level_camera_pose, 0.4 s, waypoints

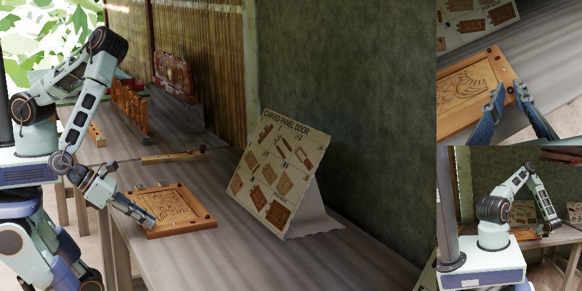R -227 639 1603, 77 63 5, 6 -1 -100, 21. Base. Camera 686, -1 26 96, 100 5 0
R443660651577563505506499400021 B500500500

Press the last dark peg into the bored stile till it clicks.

R443657651
